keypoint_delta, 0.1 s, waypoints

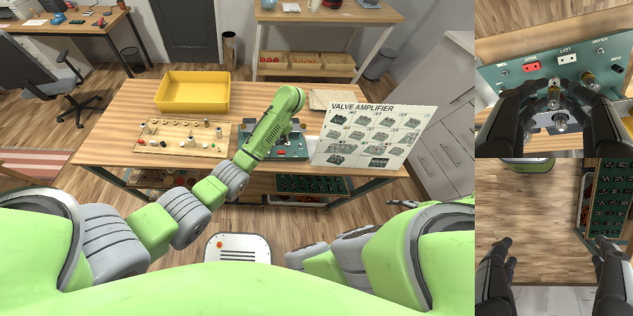R 598 608 92, 0 100 0, 1 0 100, 126, tips 18 -74 147, 18 74 147, -18 74 147, -18 -74 147. L 170 575 449, 4 98 17, -97 0 25, 17, tips 19 17 147, 18 -17 147, -18 -17 147, -18 18 147. Base. Camera 1476, 0 86 52, 100 0 0

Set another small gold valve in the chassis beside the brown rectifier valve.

R500500500502500499499500499i500500500m500500500r500500500 L499500500500500501500499501t500500500i500500500m500507497r500492498 B500500500
